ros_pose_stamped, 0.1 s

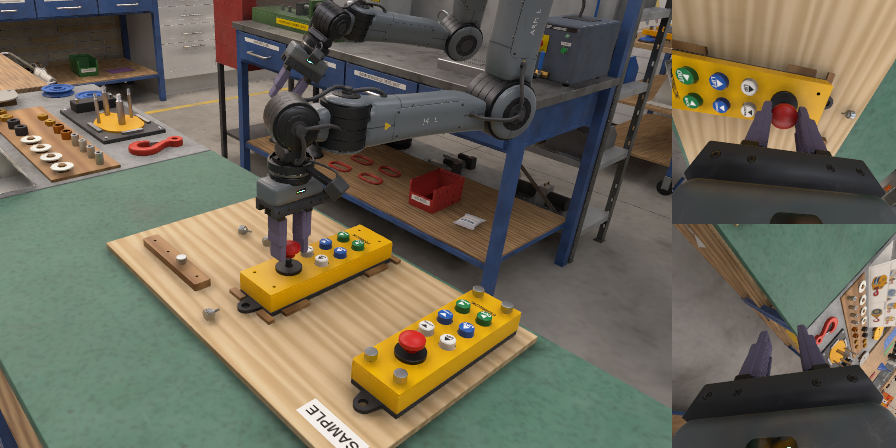R 489 -117 184, 52 15 -84, 77 35 53, 38. L 373 429 98, 1 0 -100, 67 74 0, 34. Base. Camera 239 1216 565, 7 -88 -47, -99 -10 5
right_pose: {position: {x: 0.4886, y: -0.1173, z: 0.1836}, orientation: {x: 0.531, y: 0.800, z: 0.214, w: 0.180}}
right_gripper: {position: 0.0378}
left_pose: {position: {x: 0.3732, y: 0.4289, z: 0.0985}, orientation: {x: 0.358, y: 0.934, z: 0.001, w: 0.003}}
left_gripper: {position: 0.0341}
base: {forward: 0.0000, left: 0.0000, turn_left: 0.000}

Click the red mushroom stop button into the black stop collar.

right_pose: {position: {x: 0.4888, y: -0.1171, z: 0.1833}, orientation: {x: 0.531, y: 0.800, z: 0.214, w: 0.180}}
left_pose: {position: {x: 0.3732, y: 0.4288, z: 0.0975}, orientation: {x: 0.358, y: 0.934, z: 0.003, w: -0.001}}
left_gripper: {position: 0.0243}
